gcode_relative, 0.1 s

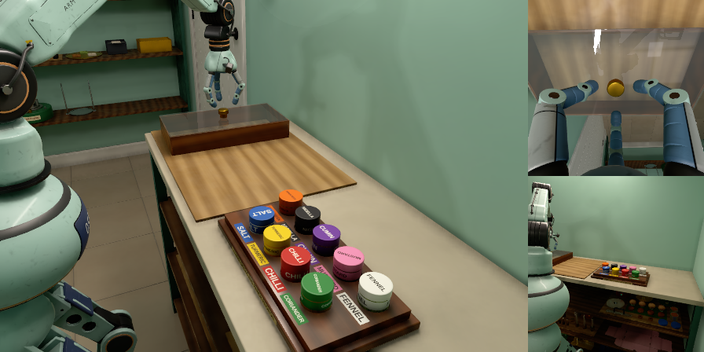R 496 359 127, 1 -1 -100, -84 54 -1, 58, tips 0 -37 146, 32 18 147, -32 19 147. Base. Camera 136 -768 494, 36 81 -47, 91 -40 0

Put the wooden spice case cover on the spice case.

G91 G1 X0.0 Y0.0 Z0.0 A0.1 B0.1 C0.1 S58.2
